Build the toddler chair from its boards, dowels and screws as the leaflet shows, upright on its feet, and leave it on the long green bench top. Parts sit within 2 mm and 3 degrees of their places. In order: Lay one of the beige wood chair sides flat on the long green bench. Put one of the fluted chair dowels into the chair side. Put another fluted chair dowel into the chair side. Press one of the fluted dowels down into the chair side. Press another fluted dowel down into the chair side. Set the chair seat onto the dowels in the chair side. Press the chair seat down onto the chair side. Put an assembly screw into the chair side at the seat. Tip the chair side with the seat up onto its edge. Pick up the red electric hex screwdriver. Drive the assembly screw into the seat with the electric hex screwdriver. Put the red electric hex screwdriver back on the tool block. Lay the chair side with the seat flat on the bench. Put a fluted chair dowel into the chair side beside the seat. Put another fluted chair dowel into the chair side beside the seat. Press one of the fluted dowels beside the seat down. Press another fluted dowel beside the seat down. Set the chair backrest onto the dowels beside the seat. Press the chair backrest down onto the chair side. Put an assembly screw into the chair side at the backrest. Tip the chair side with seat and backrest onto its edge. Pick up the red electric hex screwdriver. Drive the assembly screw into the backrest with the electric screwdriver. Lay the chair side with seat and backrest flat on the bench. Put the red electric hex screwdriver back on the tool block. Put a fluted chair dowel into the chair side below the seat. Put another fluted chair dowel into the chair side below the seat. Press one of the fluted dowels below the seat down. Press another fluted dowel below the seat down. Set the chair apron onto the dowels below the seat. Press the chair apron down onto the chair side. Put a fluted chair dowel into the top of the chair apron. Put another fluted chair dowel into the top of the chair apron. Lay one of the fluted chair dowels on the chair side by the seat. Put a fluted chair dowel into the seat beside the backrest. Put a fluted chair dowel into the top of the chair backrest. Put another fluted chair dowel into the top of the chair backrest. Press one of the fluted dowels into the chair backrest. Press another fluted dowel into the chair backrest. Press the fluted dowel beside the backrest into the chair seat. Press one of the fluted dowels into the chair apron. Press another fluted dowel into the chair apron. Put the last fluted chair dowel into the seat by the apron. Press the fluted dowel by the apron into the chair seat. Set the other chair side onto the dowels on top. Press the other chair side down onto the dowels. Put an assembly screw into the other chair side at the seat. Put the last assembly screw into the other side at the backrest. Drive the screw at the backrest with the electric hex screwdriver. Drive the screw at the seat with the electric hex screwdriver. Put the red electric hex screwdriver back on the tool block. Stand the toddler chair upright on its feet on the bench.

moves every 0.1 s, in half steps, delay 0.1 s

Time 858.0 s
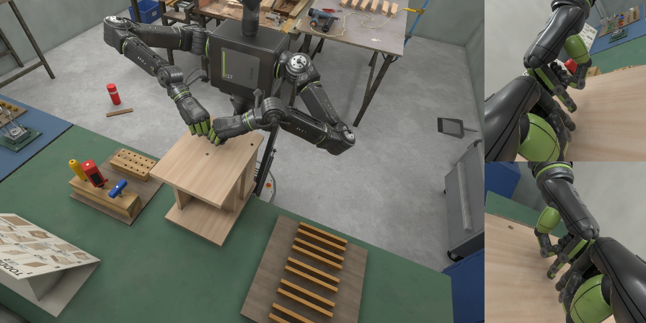C551 R482664406527593477553465423000t521544580i517548624m506542573r490540566l477538560e398619488 L490666404464593505593535512000t521456580i518455624m507458572r490460567l478461559e594666412

R587508460504498501500m500502502e567490424 L593492451500502496500m499497504
R571516468 L590498454500502496500i499498500m500498503
R550526477 L579506459m500498503
R523536490 L549526474499502497500m500499500
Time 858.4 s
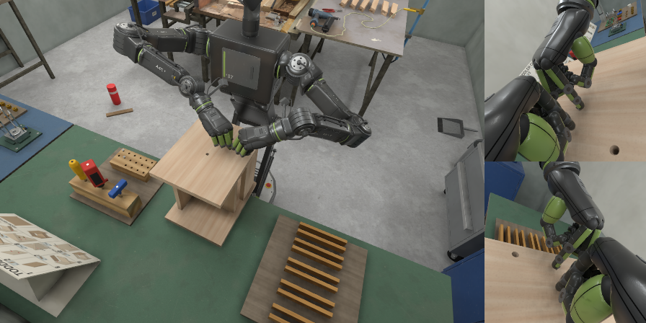C551 R499667398526594479554468422000t521544580i517548624m506544575r490540566l477538560e411618472 L510666393466594506594533511000t521456580i517454624m506456575r490460567l478461559e608663419

R504546500m500499500 L518542492i500498501m500500499
R497552503i499504501m500499499 L504538501i500498501
R499500497502500501500i499503501 L498500499501500498500i500498501m500501499
Ri499503501
